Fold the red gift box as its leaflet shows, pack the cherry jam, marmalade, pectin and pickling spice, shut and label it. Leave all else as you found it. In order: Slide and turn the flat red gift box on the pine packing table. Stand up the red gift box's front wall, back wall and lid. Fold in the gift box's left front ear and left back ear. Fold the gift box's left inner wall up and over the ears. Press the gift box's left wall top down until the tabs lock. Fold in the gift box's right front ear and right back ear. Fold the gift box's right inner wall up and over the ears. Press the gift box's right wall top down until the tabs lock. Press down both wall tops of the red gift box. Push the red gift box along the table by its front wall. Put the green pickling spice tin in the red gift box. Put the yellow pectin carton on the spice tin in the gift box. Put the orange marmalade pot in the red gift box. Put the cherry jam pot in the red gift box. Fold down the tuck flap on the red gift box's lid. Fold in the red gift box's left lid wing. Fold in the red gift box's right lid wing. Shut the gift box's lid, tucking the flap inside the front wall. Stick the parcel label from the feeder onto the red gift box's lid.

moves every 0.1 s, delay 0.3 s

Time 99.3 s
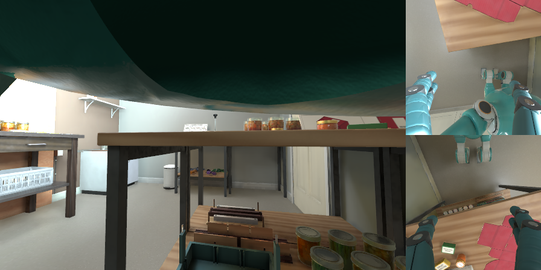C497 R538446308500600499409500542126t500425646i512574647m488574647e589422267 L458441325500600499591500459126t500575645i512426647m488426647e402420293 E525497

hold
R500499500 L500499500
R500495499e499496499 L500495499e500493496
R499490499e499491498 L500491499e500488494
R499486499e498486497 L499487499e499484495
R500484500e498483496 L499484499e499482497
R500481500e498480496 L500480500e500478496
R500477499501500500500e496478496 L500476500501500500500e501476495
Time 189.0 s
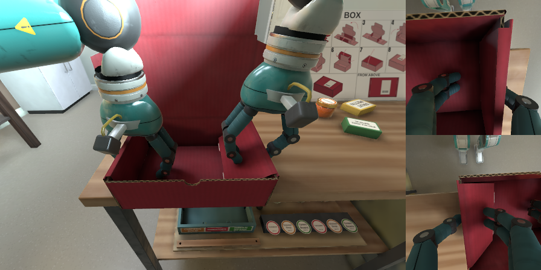C537 R518553302492600499400492500036t500473645i512526646m488526647e593478284 L469561305495600502401495510049t500534645i512469646m488468647e405506269 E496537

R504500501500500504500t500505499i500496499 Li500484502
R504500501500500506500t500505499i500494499m500494499
R504500501500500507500t500505499i500493499m500493499
R504499502500500507500t500505499i500492499m500492499 Li500483502
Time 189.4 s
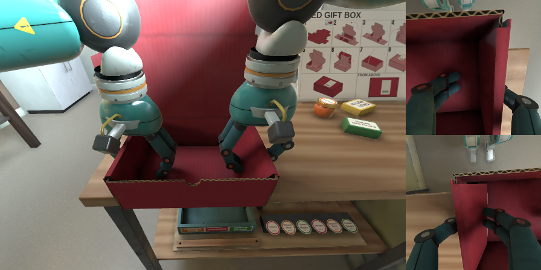C537 R519557302503600500400503500032t500476645i512525646m488525646e588479286 L469561305496600502401495510050t500534645i512468646m488467647e405506268 E496537

R504499502500500507500t500506498i500492498m500492498
R504500501499500507500t500507498i500492498m500492498
R505499501499500507500t500508498i500492498m500492498
R505499502500500506500i500492498m500491498 Li500483502
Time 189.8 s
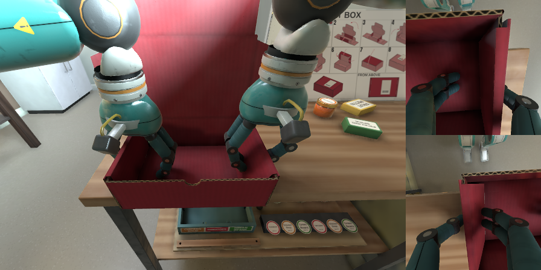C537 R520556302493600500400493500024t500480644i512521646m488521646e594479283 L469561305495600502401495510050t500534645i512468646m488467647e405506268 E496537

R504500501500500506500t500508498i500490497m500490497 Li500482502
R503500501t500508497i500488496m500488496
R503500501t500509497i500487496m500487496
Rt500510497m500486496
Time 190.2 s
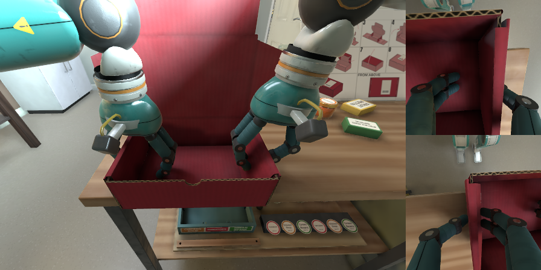C537 R521556302484599500401484500018t500484643i512519646m488519646e600480279 L469561305496600502401495510050t500534645i512468646m488466647e405506268 E496537

Rt500510496i500486495m500486495
Rt500511496i500485495m500485495 Lm500495501
Rt500512495i500485494m500485494
Rt500513495i500484494m500484494 Lm500496501
R503500501500500502500
R503500501500500504500t500514494i500483493m500483493
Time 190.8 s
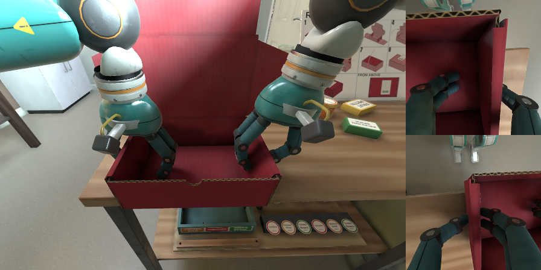C537 R522556302480598500402480500017t500484644i512518646m488518647e602480278 L469561305496600502401495510051t500534645i512467646m488465647e405506268 E496537

R503500501499500505500
R503499501499500505500t500515493i500482492m500482492 Li500484503m500497502
R503499501500500505500 Lm500498502
R502498501500500505500t500516493i500480492m500480492
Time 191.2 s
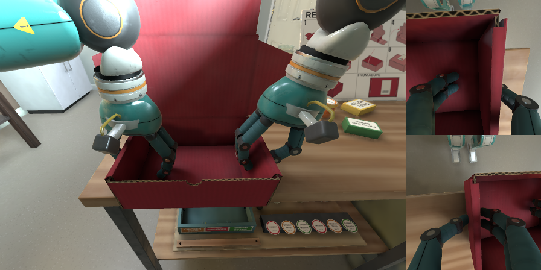C537 R522556302477597501403477500016t500485644i512518646m488518646e603481277 L469561305496600502401495510052t500534645i512466646m488465647e405506268 E496537

R502498501500500506500
R502498502500500506500t500518492i500478491m500478491 L500513499m500499501
R502497502500500505500t500519492 Li500484502
Rt500520491i500480491m500480491 Lm500499501
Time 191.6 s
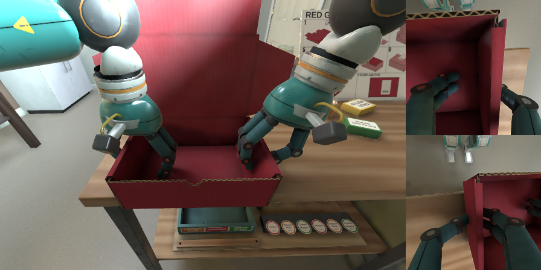C537 R522556302471596500404471500015t500486643i512517646m488517646e606481275 L469561305496600502401496510052t500534645i512466647m488465647e405506268 E496537

R500497501t500521490i500481491m500481491
Li500484502m500500501
R499498501 L500513499t500501500i500483502m500499501
R499500501t500516493i500486494m500486494 L499499499t500509500i500473500m500489500
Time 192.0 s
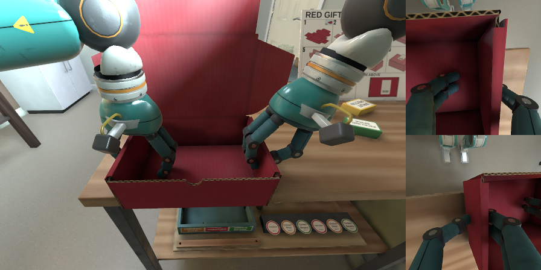C537 R523556302465594500406465500004t500489643i512510645m488510645e609482272 L469561305496600502401495510051t500534645i512467647m488466647e405506268 E496537

R499502501t500512495i500489495m500489495 L498477499499500504500t500518500i500462497m500478499
Rt500509497i500491497m500491497 L500456500500501504500t500524500i500457491m500473498
Rt500507498i500492497m500492497 L502447499500502503500t500524500i500481497m500476499e500466515
Rt500506498i500493497m500493497 L503461497501509498500t500525500i500492501m500478500e494469510
R500503499499500500500t500505498i500494497m500494497 L504478498502518493500t500517500i500501504m500487500e487482500
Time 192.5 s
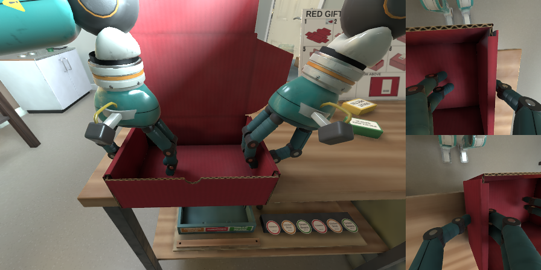C537 R522556302465594500406465500005t500488643i512510645m488510645e609482272 L468554304493600501401493511084t500546646i512438647m488452647e405504269 E496537

R500503499m500495497 L506490497502524490500i500503503
Rt500504499i500495498m500495498 L508493497502526489500
L509495496502527489500
Rm500495498 L510495497503527488500
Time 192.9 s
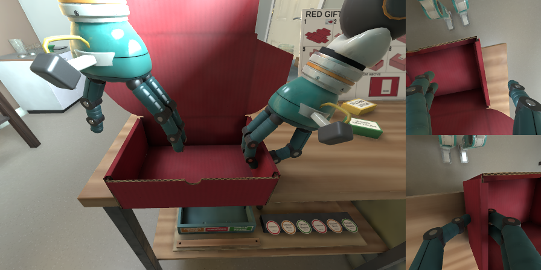C537 R522556302465594500406465500006t500488644i512511645m488511646e608482272 L470540303499600504404498528126t500574646i512423646m488426647e402493273 E496537

Rt500503499 L510495497503526488500
Rm500495498 L510497497503526488500
L513498496504525488500
L516499494506524487500
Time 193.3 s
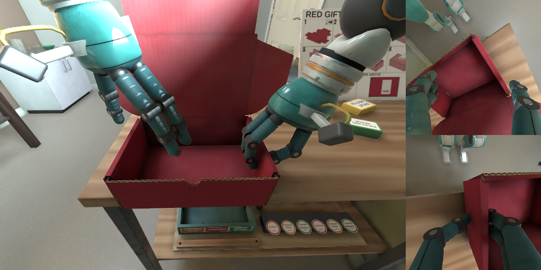C537 R522556302465594500406465500006t500488644i512511645m488511646e608482272 L474537302515599505420510560126t500575646i512426647m488426647e397493270 E496537

L520501493509523485500
L522504492510521484500
L524505492510521483500
L525505492510521483500
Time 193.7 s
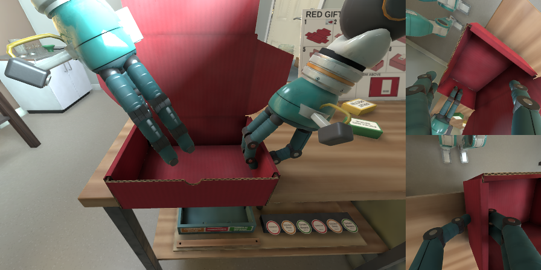C537 R523556302465594500406465500006t500488644i512511645m488511646e608482272 L481536300537593501455517587126t500575646i512426647m488426647e394496266 E496537

L525505494509519483500
L526505496507516481500
L529504498504510477500
L532504501500503474500
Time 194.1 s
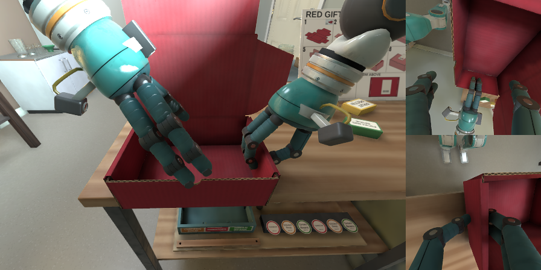C537 R523556302465594500406465500006t500488644i512511645m488511646e609482272 L492537296559581498488511599126t500575646i512426647m488426647e393504262 E496537

L533504503497499472500
L534506503497498471500
L530506502498498475500
L523506501499499481500
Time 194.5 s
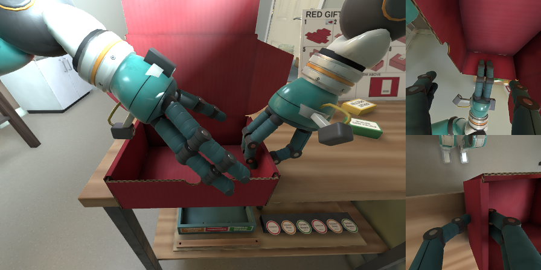C537 R523556302465594500406465500006t500488644i512511645m488511646e609482272 L506538295583556492503509600126t500575646i512426647m488426647e397517256 E496537

L514508501499500489500
L506512500
R499501500500500496500 L501513500499500499500
R498502500500500491500 L499513499498499500500
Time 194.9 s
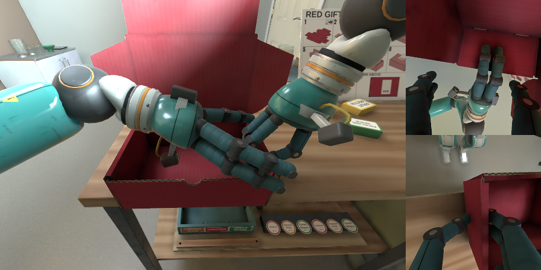C537 R523556302465594500406465500006t500488644i512511645m488511646e608482272 L518540296596525492505512599126t500575646i512426647m488426647e408532247 E496537

R498503500500500487500 L498514500496499501500
R498503500500500486500e477494517 L498517499494499502500t500501499
R498504500500500486500 L498518499t500501499
R498504500500500486500
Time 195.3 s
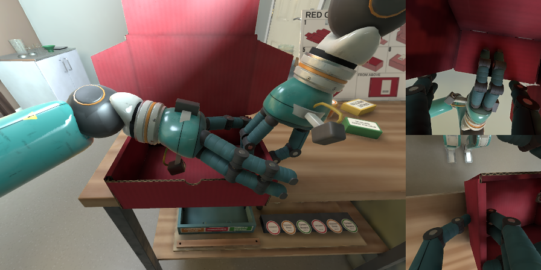C537 R522556302473596500404473500006t500488644i512511645m488511646e606482274 L519542296597522493505511599126t500575646i512426647m488426647e411535245 E496537

R499503501500500489500
hold
Lt500502499
hold
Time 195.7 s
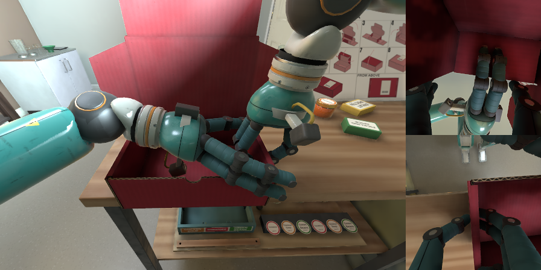C537 R522558302493600500400493500006t500487644i512510645m488510645e596480281 L519543296598520494504509600126t500574646i512426647m488426647e412536244 E496537

L498515500
L498518500
L498524500
L498520500491501504500
L500501502499500500500t500502500
L501500502
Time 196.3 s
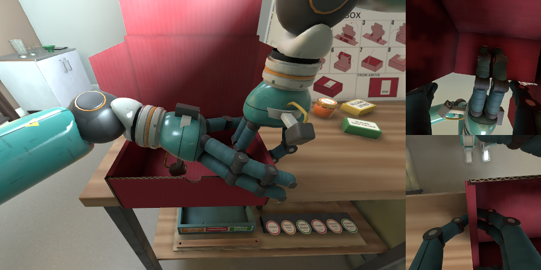C537 R522557302495600500400495500006t500487644i512510645m488510645e594479283 L519543296598520494505508600126t500575645i512426647m488426647e412536244 E496537

hold
hold
R500500500t500505498m500497499 Lt500499500
L500500500t500499500
